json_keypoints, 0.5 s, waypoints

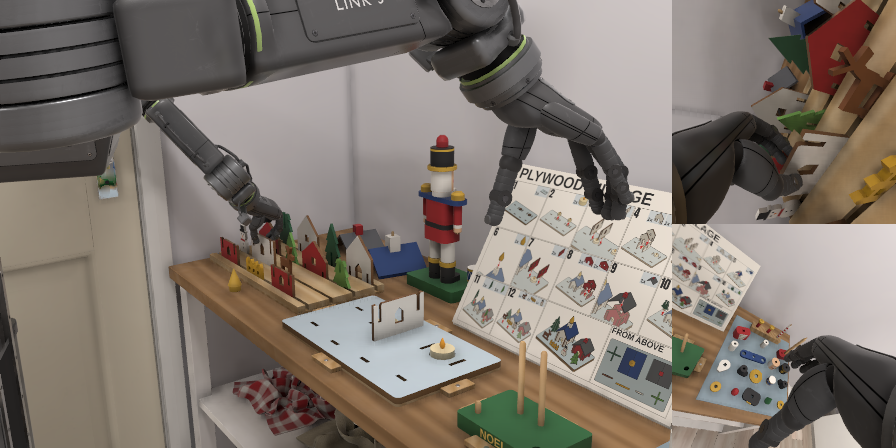R 500 -400 1118, 0 0 -100, 100 0 0, 81, tips 13 -10 103, 18 89 104, 3 90 105, -11 90 102, -24 88 86. L 347 555 833, -12 45 -88, -94 -34 -4, 20, tips 13 -23 105, 20 -56 106, 6 -55 106, -8 -34 55, -18 -33 50. Base. Camera 203 -954 1280, 19 94 -27, 98 -21 -4
{"right": {"points": [500.6, -399.7, 1237.5, 450.0, -399.8, 1117.6, 550.6, -399.8, 1117.4], "thumb": [12.6, -10.4, 103.3], "index": [17.7, 89.0, 104.3], "middle": [3.3, 89.6, 105.3], "ring": [-10.5, 89.9, 102.2], "little": [-23.7, 87.8, 85.8]}, "left": {"points": [362.3, 501.0, 939.1, 328.6, 548.3, 832.2, 366.1, 561.7, 833.7], "thumb": [12.8, -23.1, 104.5], "index": [19.8, -55.8, 105.7], "middle": [5.5, -55.2, 105.8], "ring": [-8.4, -33.9, 55.3], "little": [-18.1, -33.0, 49.9]}, "base": [0.0, 0.0, 0.000]}

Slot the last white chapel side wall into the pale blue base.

{"right": {"points": [500.6, -400.0, 1237.3, 450.0, -399.9, 1117.5, 550.6, -400.0, 1117.2]}, "left": {"points": [362.2, 501.0, 939.4, 333.8, 550.1, 832.7, 360.7, 559.7, 833.8], "thumb": [12.8, -28.1, 104.5], "index": [19.8, -48.9, 105.7], "middle": [5.5, -49.2, 105.8], "ring": [-8.4, -34.0, 54.9], "little": [-18.3, -33.3, 49.3]}}
